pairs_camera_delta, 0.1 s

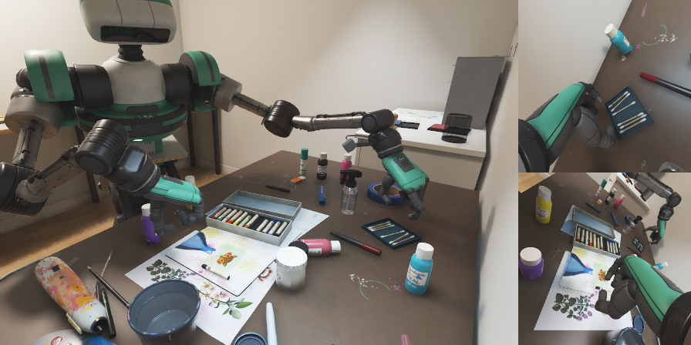R -150 114 554, 1 93 38, 78 -24 58, 10, tips 18 29 106, 17 65 107, 6 43 74, -10 41 66, -22 39 60. L 338 91 690, 12 85 51, -43 -41 80, 34, tips 16 -14 111, 15 -81 115, 6 -44 75, -10 -41 66, -21 -39 60. Base. Camera 406, 0 -93 -37

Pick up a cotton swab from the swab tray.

R: position x=+0 y=+0 z=+0 grip=+1 thumb thumb_x=+0 thumb_y=+0 thumb_z=+0 index index_x=+0 index_y=+0 index_z=+0 middle middle_x=+0 middle_y=+0 middle_z=+0 ring ring_x=+0 ring_y=+0 ring_z=+0 little little_x=+0 little_y=+0 little_z=+0 | L: position x=+2 y=+2 z=+2 rotation rx=-1.2 ry=-0.3 rz=+0.7 grip=-13 thumb thumb_x=+1 thumb_y=-10 thumb_z=-5 index index_x=+2 index_y=+9 index_z=-8 middle middle_x=+0 middle_y=+0 middle_z=-1 ring ring_x=+0 ring_y=+0 ring_z=+1 little little_x=+0 little_y=+0 little_z=+0 | base forward=+0 left=+0 turn_left=+0.0
